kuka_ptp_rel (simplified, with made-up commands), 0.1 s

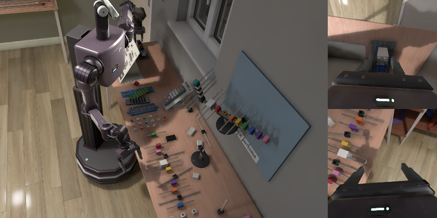R joints -7 -6 36 120 -40 -81 28, 436 -399 109, 45 -19 -88, -39 -92 0, 110. L joints 77 117 -137 49 -44 47 -10, -78 749 85, 10 -10 -99, 71 70 0, 50. Torso joints 746. Base. Camera 797 -1141 1448, -20 66 -73, 92 37 9

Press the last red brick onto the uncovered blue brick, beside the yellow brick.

R: PTP_REL {A1 0.03, A2 -0.01, A3 0.06, A4 -0.05, A5 -0.02, A6 0.03, A7 -0.04}
L: PTP_REL {A1 -2.71, A2 0.67, A3 2.95, A4 1.09, A5 -1.03, A6 0.16, A7 -0.40}
L: GRIP(39.3)
